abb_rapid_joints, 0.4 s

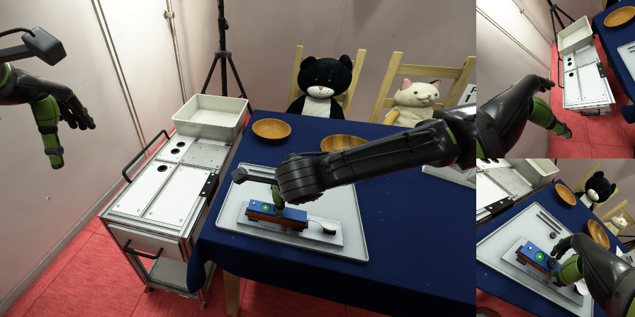R joints 112 38 -121 127 58 -78 113, 443 -154 74, 0 0 -100, 95 -32 0, 28, tips 14 25 124, 24 68 125, 6 69 124, -10 42 57, -22 41 52. L joints 98 56 -60 113 -103 101 -128, 461 243 295, 0 0 -100, -100 0 0, 96, tips 15 12 123, 21 -106 124, 4 -106 125, -13 -107 122, -28 -104 102. Torso joints 268. Base. Camera 106 -10 517, 77 -9 -63, -12 -99 0
T_ROB_R: MoveAbsJ [112.2,38.1,-120.8,126.5,57.6,-77.7,113.0], vmax, fine, tool0;
T_ROB_R: g_MoveTo 28.2;
T_ROB_R: Set_thumb [13.8,25.0,124.0];
T_ROB_R: Set_index [23.8,67.8,124.7];
T_ROB_R: Set_middle [6.2,68.6,124.5];
T_ROB_R: Set_ring [-10.2,42.4,57.0];
T_ROB_R: Set_little [-22.2,40.8,51.6];
T_ROB_L: MoveAbsJ [98.2,55.5,-60.2,112.5,-102.7,100.9,-128.4], vmax, fine, tool0;
T_ROB_L: g_MoveTo 96.0;
T_ROB_L: Set_thumb [15.0,12.0,123.1];
T_ROB_L: Set_index [21.1,-105.7,124.2];
T_ROB_L: Set_middle [4.0,-106.2,125.3];
T_ROB_L: Set_ring [-12.6,-106.9,121.5];
T_ROB_L: Set_little [-28.2,-104.4,102.2];
Set_torso [267.8];
Set_base [0.0,0.0,0.0];

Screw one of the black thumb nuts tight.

T_ROB_R: MoveAbsJ [118.9,50.8,-130.2,125.1,60.7,-41.8,61.9], vmax, fine, tool0;
T_ROB_R: g_MoveTo 30.7;
T_ROB_R: Set_thumb [14.1,24.3,124.0];
T_ROB_R: Set_index [23.8,69.8,125.7];
T_ROB_R: Set_middle [6.2,69.6,125.5];
T_ROB_R: Set_ring [-10.2,40.4,65.9];
T_ROB_R: Set_little [-21.5,39.5,58.8];
T_ROB_L: MoveAbsJ [98.3,55.4,-60.2,112.3,-102.7,101.0,-128.5], vmax, fine, tool0;
Set_torso [266.8];
Set_base [0.1,0.0,0.0];
